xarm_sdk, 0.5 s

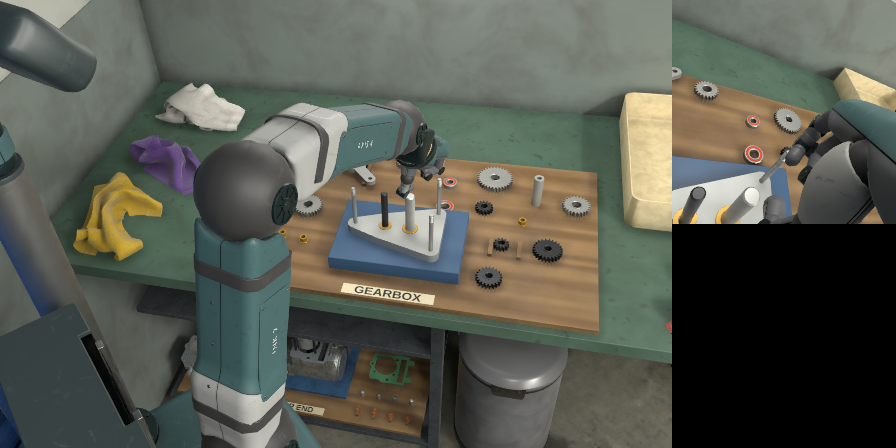R 525 259 157, -5 18 -98, 98 21 -1, 20, tips 16 23 106, 17 71 108, 6 43 73. Base. Camera -69 -478 930, 37 64 -67, 83 -55 -7
arm.set_servo_cartesian([525.0, 259.0, 156.7, -179.6, -10.9, 102.1])
arm.set_gripper_position(173)
arm.move_thumb(16.3, 22.5, 106.5)
arm.move_index(16.8, 71.0, 107.6)
arm.move_middle(6.5, 43.1, 73.2)
base.move(0.0, 0.0, 0.0)

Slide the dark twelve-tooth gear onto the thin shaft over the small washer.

arm.set_servo_cartesian([591.6, 196.5, 103.5, -180.1, -3.3, 104.3])
arm.move_thumb(16.4, 22.7, 106.4)
arm.move_index(16.8, 71.1, 107.5)
arm.move_middle(6.5, 43.2, 73.3)
